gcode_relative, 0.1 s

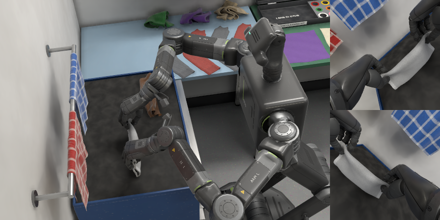R 535 -46 1049, 23 9 -97, 94 24 24, 2, tips 16 40 122, 21 57 124, 4 56 124, -12 53 122, -28 55 109. L 534 125 1048, 22 -8 -97, -95 22 -24, 1, tips 15 -37 124, 21 -54 126, 4 -53 125, -13 -48 122, -28 -49 109. Base. Camera 464 1098 2286, -4 -70 -72, -99 13 -6

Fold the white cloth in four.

T1 G91 G1 X-4.9 Y-0.3 Z-3.6 A0.3 B-1.2 C0.0 S0.0
T2 G91 G1 X-4.3 Y0.0 Z-3.6 A-0.5 B-1.1 C0.0 S0.0
T2 M100 (thumb) 0.0 -1.1 0.2
